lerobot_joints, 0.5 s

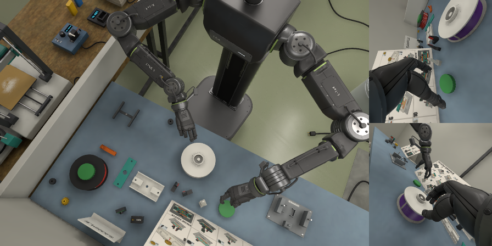R joints 80 32 -101 116 17 -32 68, 472 79 101, 25 38 -89, 50 74 45, 22, tips 13 22 104, 20 57 105, 6 57 105, -8 34 56, -18 33 50. L joints 71 72 -79 99 78 -41 -30, 568 356 93, 32 26 -91, -63 78 0, 80, tips 13 7 104, 20 -84 106, 5 -86 105, -8 -33 56, -18 -33 50. Torso joints 771. Base. Camera 691 207 1027, -25 -18 -95, -61 79 1
{"right_j1.pos": 80.0, "right_j2.pos": 32.1, "right_j3.pos": -101.3, "right_j4.pos": 115.9, "right_j5.pos": 16.8, "right_j6.pos": -31.9, "right_j7.pos": 67.9, "right_grip.pos": 28, "right_thumb_x.pos": 12.7, "right_thumb_y.pos": 21.9, "right_thumb_z.pos": 104.2, "right_index_x.pos": 19.7, "right_index_y.pos": 56.8, "right_index_z.pos": 105.1, "right_middle_x.pos": 5.6, "right_middle_y.pos": 56.8, "right_middle_z.pos": 105.3, "right_ring_x.pos": -8.5, "right_ring_y.pos": 33.9, "right_ring_z.pos": 55.5, "right_little_x.pos": -18.0, "right_little_y.pos": 33.1, "right_little_z.pos": 50.3, "left_j1.pos": 70.6, "left_j2.pos": 72.4, "left_j3.pos": -78.8, "left_j4.pos": 99.2, "left_j5.pos": 78.1, "left_j6.pos": -40.7, "left_j7.pos": -30.2, "left_grip.pos": 99, "left_thumb_x.pos": 12.8, "left_thumb_y.pos": 7.2, "left_thumb_z.pos": 104.3, "left_index_x.pos": 19.5, "left_index_y.pos": -84.3, "left_index_z.pos": 105.9, "left_middle_x.pos": 5.4, "left_middle_y.pos": -86.0, "left_middle_z.pos": 105.4, "left_ring_x.pos": -8.3, "left_ring_y.pos": -33.2, "left_ring_z.pos": 55.7, "left_little_x.pos": -17.6, "left_little_y.pos": -32.5, "left_little_z.pos": 49.8, "t1.pos": 771.3, "forward.pos": 0.0, "left.pos": 0.0, "turn_left.pos": 0.0}

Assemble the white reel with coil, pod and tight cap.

{"right_j1.pos": 80.0, "right_j2.pos": 32.1, "right_j3.pos": -101.3, "right_j4.pos": 115.9, "right_j5.pos": 16.7, "right_j6.pos": -31.9, "right_j7.pos": 67.9, "right_grip.pos": 28, "right_thumb_x.pos": 12.9, "right_thumb_y.pos": 22.5, "right_thumb_z.pos": 104.6, "right_index_x.pos": 20.1, "right_index_y.pos": 57.1, "right_index_z.pos": 105.3, "right_middle_x.pos": 5.6, "right_middle_y.pos": 56.2, "right_middle_z.pos": 105.5, "right_ring_x.pos": -8.5, "right_ring_y.pos": 34.1, "right_ring_z.pos": 55.9, "right_little_x.pos": -17.6, "right_little_y.pos": 33.2, "right_little_z.pos": 50.7, "left_j1.pos": 69.1, "left_j2.pos": 58.1, "left_j3.pos": -75.3, "left_j4.pos": 68.9, "left_j5.pos": 106.4, "left_j6.pos": -54.2, "left_j7.pos": -52.3, "left_grip.pos": 99, "left_thumb_x.pos": 12.7, "left_thumb_y.pos": 7.4, "left_thumb_z.pos": 104.9, "left_index_x.pos": 19.6, "left_index_y.pos": -85.4, "left_index_z.pos": 105.9, "left_middle_x.pos": 5.5, "left_middle_y.pos": -85.7, "left_middle_z.pos": 105.4, "left_ring_x.pos": -8.4, "left_ring_y.pos": -34.0, "left_ring_z.pos": 54.8, "left_little_x.pos": -17.4, "left_little_y.pos": -32.4, "left_little_z.pos": 49.7, "t1.pos": 771.3, "forward.pos": 0.1, "left.pos": -0.1, "turn_left.pos": 0.0}
